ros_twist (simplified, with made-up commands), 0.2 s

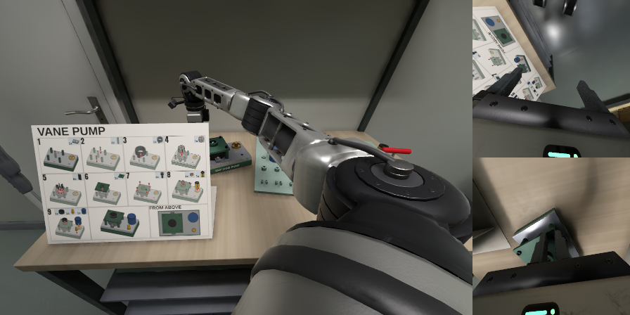R 565 -440 108, 0 0 -100, 66 -75 0, 15. L 402 39 288, 0 0 -100, 0 100 0, 110. Base. Head -52 36. Camera 94 -69 438, 50 -64 -59, -79 -62 0

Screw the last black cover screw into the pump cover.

right_twist: {linear: {x: 0.000, y: -0.001, z: -0.002}, angular: {x: 0.03, y: 0.03, z: 2.19}}
right_gripper: {position: 0.015}
left_twist: {linear: {x: 0.000, y: 0.000, z: 0.000}, angular: {x: 0.00, y: 0.00, z: 0.00}}
left_gripper: {position: 0.110}
cmd_vel: {linear: {x: 0.000, y: 0.000}, angular: {z: 0.00}}
head: {pan: 0.00, tilt: 0.00}
